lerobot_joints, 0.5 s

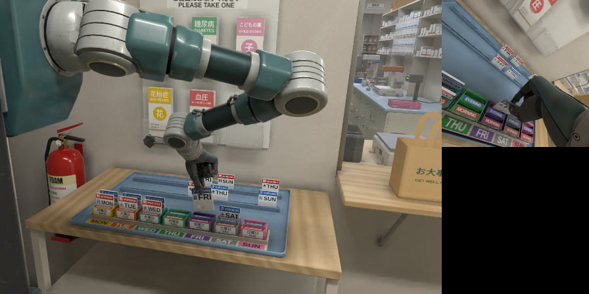R joints 64 68 -107 130 11 -72 91, 406 -237 134, 1 -16 -99, 99 -12 3, 0, tips 15 38 124, 16 53 126, 7 45 63, -10 42 56, -22 42 51. Torso joints 833. Base. Camera -476 -450 527, 94 17 -28, 19 -98 3
{"j1.pos": 63.7, "j2.pos": 67.9, "j3.pos": -106.7, "j4.pos": 129.8, "j5.pos": 11.4, "j6.pos": -72.4, "j7.pos": 90.6, "grip.pos": 0, "thumb_x.pos": 15.0, "thumb_y.pos": 38.3, "thumb_z.pos": 123.9, "index_x.pos": 16.4, "index_y.pos": 53.2, "index_z.pos": 125.5, "middle_x.pos": 6.7, "middle_y.pos": 44.6, "middle_z.pos": 62.9, "ring_x.pos": -10.1, "ring_y.pos": 42.2, "ring_z.pos": 55.9, "little_x.pos": -22.0, "little_y.pos": 42.0, "little_z.pos": 50.7, "t1.pos": 832.6, "forward.pos": 0.0, "left.pos": 0.0, "turn_left.pos": 0.0}

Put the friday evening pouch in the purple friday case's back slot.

{"j1.pos": 61.0, "j2.pos": 67.5, "j3.pos": -107.3, "j4.pos": 128.9, "j5.pos": 5.4, "j6.pos": -72.0, "j7.pos": 93.9, "grip.pos": 0, "thumb_x.pos": 16.3, "thumb_y.pos": 49.5, "thumb_z.pos": 120.2, "index_x.pos": 18.5, "index_y.pos": 42.5, "index_z.pos": 121.4, "middle_x.pos": 6.7, "middle_y.pos": 44.6, "middle_z.pos": 62.7, "ring_x.pos": -10.2, "ring_y.pos": 42.4, "ring_z.pos": 55.8, "little_x.pos": -21.5, "little_y.pos": 41.6, "little_z.pos": 50.9, "t1.pos": 832.6, "forward.pos": -0.1, "left.pos": -0.1, "turn_left.pos": 0.0}
